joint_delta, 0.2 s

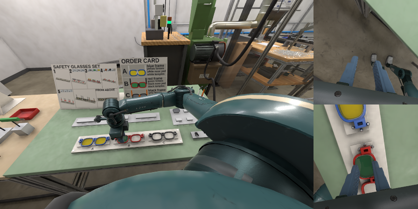R joints 62 31 -78 102 -114 91 11, 428 -99 35, 1 2 -100, 83 -55 0, 27. L joints 94 62 -100 100 -89 83 -147, 461 324 131, 0 0 -100, -9 -100 0, 32. Torso joints 470. Base. Head -40 42. Camera 93 -53 524, 57 -47 -67, -64 -77 0

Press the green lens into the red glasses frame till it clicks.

R510520510525517513502501 L501501500501500501501500 B500500500
